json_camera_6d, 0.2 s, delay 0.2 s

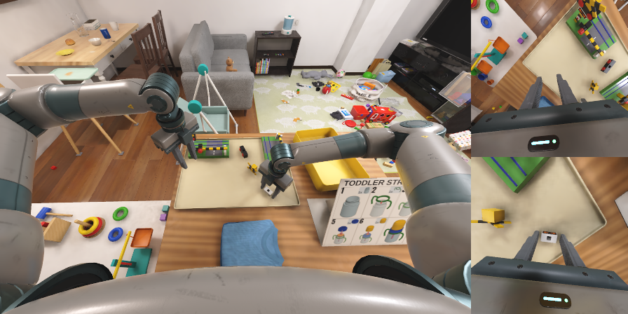R 153 156 723, 0 61 79, 68 59 -45, 55. L -168 12 563, 0 60 80, 56 -66 49, 39. Camera 697, 0 -60 -80
{"right": {"position": [0.153, 0.156, 0.723], "rotation": [0.737, -0.534, 0.414, 0.676, 0.587, -0.446], "gripper": 0.055}, "left": {"position": [-0.168, 0.012, 0.563], "rotation": [-0.826, -0.450, 0.339, 0.563, -0.663, 0.494], "gripper": 0.039}}

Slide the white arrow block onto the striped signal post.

{"right": {"position": [0.153, 0.157, 0.725], "rotation": [0.737, -0.534, 0.414, 0.676, 0.587, -0.445], "gripper": 0.015}, "left": {"position": [-0.168, 0.012, 0.563], "rotation": [-0.826, -0.450, 0.339, 0.563, -0.663, 0.494], "gripper": 0.039}}
